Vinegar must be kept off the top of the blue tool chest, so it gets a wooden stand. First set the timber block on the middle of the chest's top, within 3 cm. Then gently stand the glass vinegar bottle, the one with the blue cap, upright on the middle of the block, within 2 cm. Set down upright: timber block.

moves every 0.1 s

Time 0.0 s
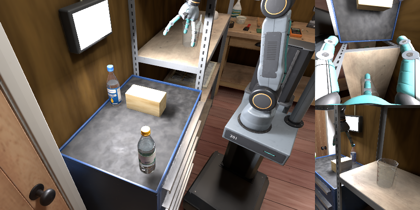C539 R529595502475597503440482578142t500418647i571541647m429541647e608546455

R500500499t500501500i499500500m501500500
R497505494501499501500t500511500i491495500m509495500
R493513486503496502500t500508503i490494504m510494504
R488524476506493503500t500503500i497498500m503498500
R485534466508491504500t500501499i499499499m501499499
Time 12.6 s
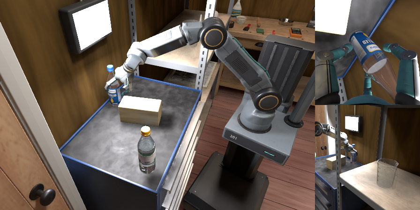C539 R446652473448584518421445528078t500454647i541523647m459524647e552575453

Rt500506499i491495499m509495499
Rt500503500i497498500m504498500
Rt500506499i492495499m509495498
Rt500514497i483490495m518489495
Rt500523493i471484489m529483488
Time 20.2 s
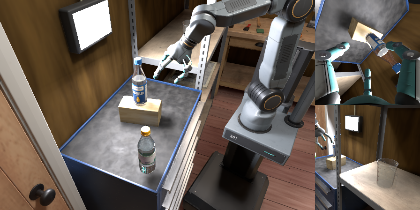C539 R507609437452587512416450521098t500444647i549528646m451529647e614545443

done
